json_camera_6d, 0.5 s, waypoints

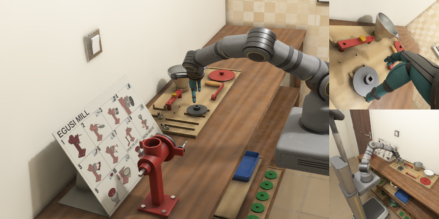R 124 -59 1818, 9 88 47, 17 -48 86, 81, tips 13 -11 103, 18 89 104, 4 90 105. Base. Camera 909, -8 -88 -47
{"arm": {"position": [0.124, -0.059, 1.818], "rotation": [-0.981, -0.001, 0.193, 0.170, -0.478, 0.862], "gripper": 0.081, "thumb": [0.013, -0.011, 0.103], "index": [0.018, 0.089, 0.104], "middle": [0.004, 0.090, 0.105]}, "base": [0.000, 0.000, 0.000]}

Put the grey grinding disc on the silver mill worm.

{"arm": {"position": [0.127, -0.030, 1.832], "rotation": [-0.984, -0.007, 0.178, 0.159, -0.483, 0.861], "gripper": 0.048, "thumb": [0.013, 0.009, 0.104], "index": [0.018, 0.068, 0.105], "middle": [0.004, 0.068, 0.105]}, "base": [0.000, 0.000, -0.001]}
